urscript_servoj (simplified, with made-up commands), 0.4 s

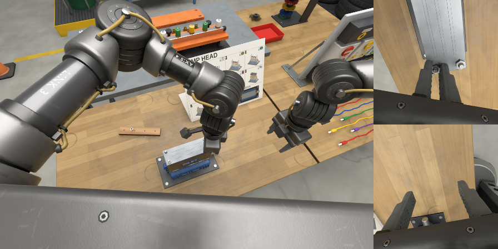R joints 92 47 -119 124 -66 -14 51, 398 -310 185, 0 1 -100, -92 -39 -1, 68. L joints 88 -14 -112 99 -69 -5 111, 364 -63 175, 0 0 -100, 100 -3 0, 12. Torso joints 884. Base. Head 3 60. Camera 117 3 763, 50 2 -87, 5 -100 0
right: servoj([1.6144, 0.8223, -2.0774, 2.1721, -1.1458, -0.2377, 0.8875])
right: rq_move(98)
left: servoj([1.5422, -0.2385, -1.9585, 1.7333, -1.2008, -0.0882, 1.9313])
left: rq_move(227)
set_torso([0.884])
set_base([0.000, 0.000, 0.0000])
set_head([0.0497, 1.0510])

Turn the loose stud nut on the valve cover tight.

right: servoj([1.6173, 0.8230, -2.0782, 2.1757, -1.1466, -0.2373, 0.8901])
left: servoj([1.6136, -0.2691, -2.0426, 1.7542, -1.0895, -0.0455, 1.0345])
left: rq_move(255)
set_base([0.000, 0.000, -0.0003])
